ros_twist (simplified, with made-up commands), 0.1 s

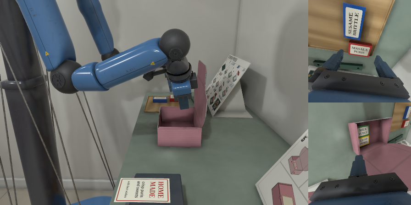R 512 -178 181, 16 50 -85, -7 87 50, 0. L 483 447 85, 21 0 -98, 1 100 0, 94. Base. Camera 464 -836 401, -7 95 -31, 100 7 -1

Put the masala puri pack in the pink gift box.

right_twist: {linear: {x: 0.000, y: 0.000, z: 0.000}, angular: {x: 0.00, y: 0.00, z: 0.00}}
right_gripper: {position: 0.001}
left_twist: {linear: {x: 0.060, y: -0.004, z: -0.158}, angular: {x: 0.00, y: 0.00, z: 0.08}}
left_gripper: {position: 0.094}
cmd_vel: {linear: {x: 0.000, y: 0.000}, angular: {z: 0.00}}
